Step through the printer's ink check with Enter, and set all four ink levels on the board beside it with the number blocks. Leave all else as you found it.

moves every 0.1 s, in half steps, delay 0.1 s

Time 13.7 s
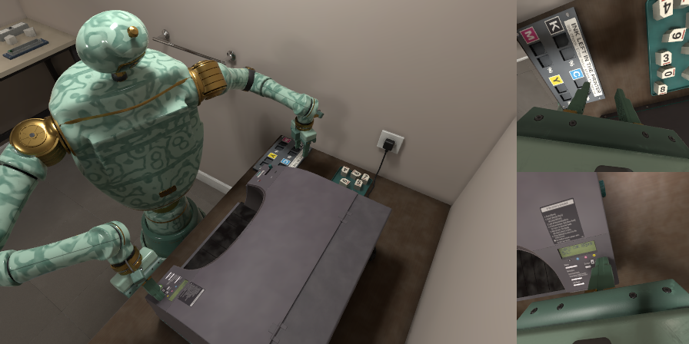C547 R436707331539588474444500417000e344660330 L541726486500600500543500410046e488672535

R497496501
R497494501
R497496501500498500500
hold
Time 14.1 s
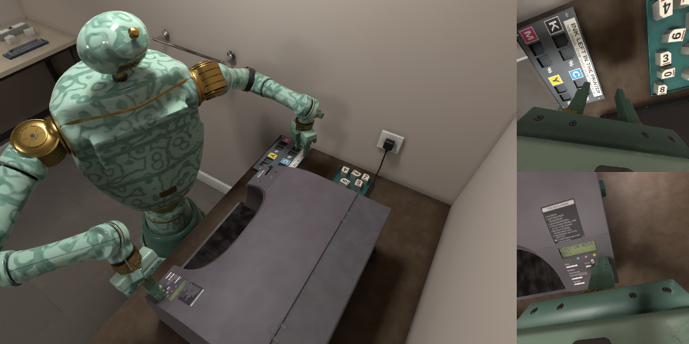C547 R435706331539589474444500417000e343659330 L541726485500600500543500410046e488672535

hold
R503508499
R505514497
R505512497
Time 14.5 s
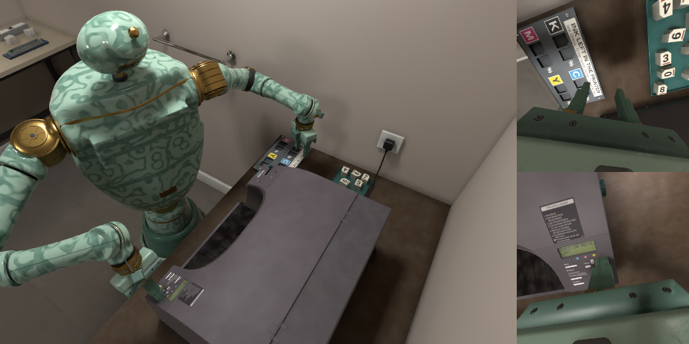C547 R435707331539588474445500417000e343659330 L541726485500600500543500410046e488672535

R503510497
R500504500
R497496501
R497494501
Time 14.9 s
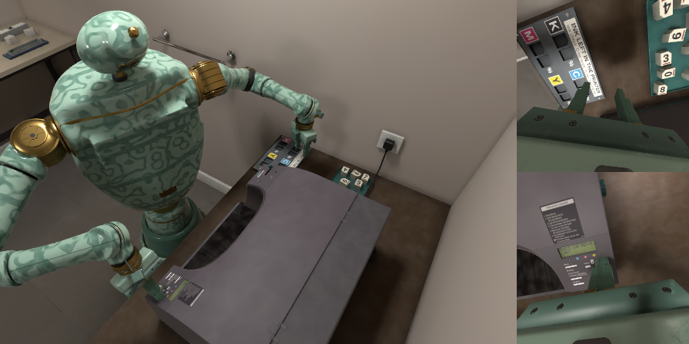C547 R435707331539589474445500417000e343659330 L541726485500600500543500410046e488672535

hold
hold
hold
R503508499
R505514497
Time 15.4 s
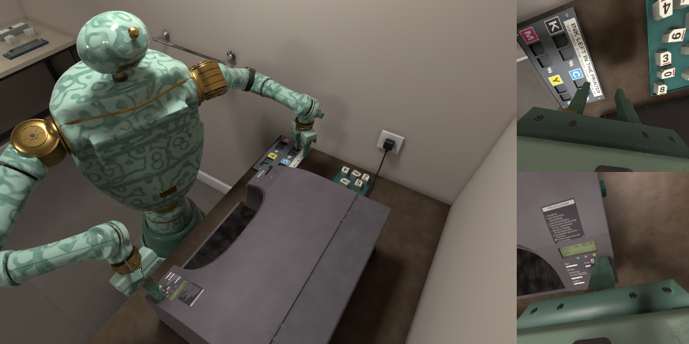C547 R435706331539589474445500417000e343659330 L541726485500600500543500410046e488672535

R504512499
R503510499
R500504500
R497496501
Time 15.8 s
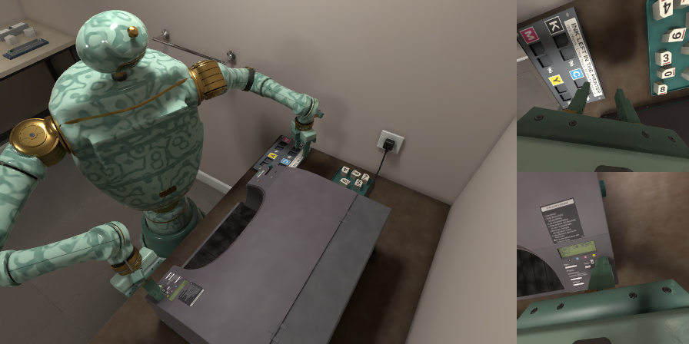C547 R436707331539588474445500417000e343660330 L541726485500600500543500410046e488672535

hold
R499496502
R499498502
hold
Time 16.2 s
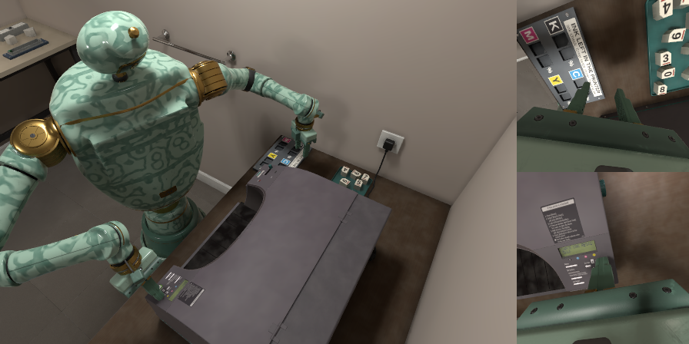C547 R435706331539589474445500417000e343659330 L541726485500600500543500410046e488672535

R500500500
R503508499
R505514497
R503512497
R503510497
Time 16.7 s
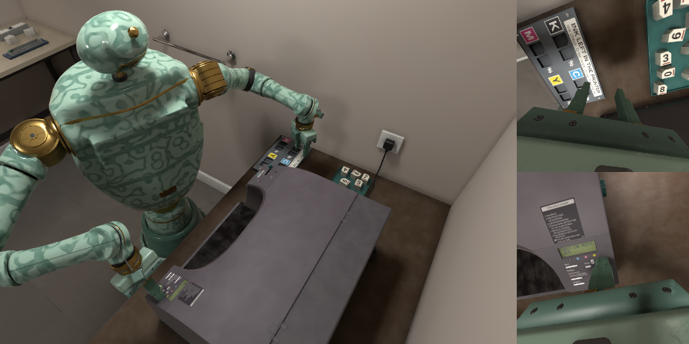C547 R436707331539588474445500417000e343660330 L541726485500600500543500410046e488672535

R500504500
R497496501
R497494501
hold
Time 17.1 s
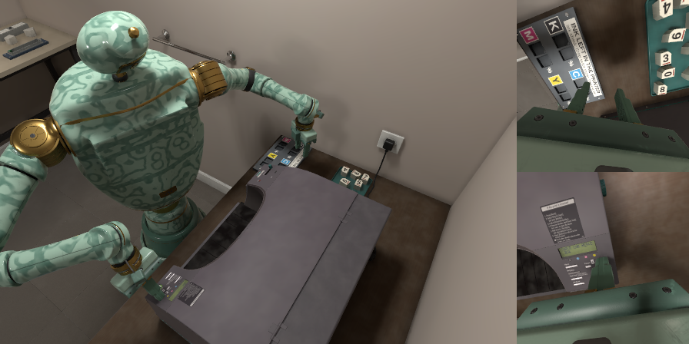C547 R436706331539589474445500417000e343659330 L541726485500600500543500410046e488672535

hold
hold
R503508499
R503516497
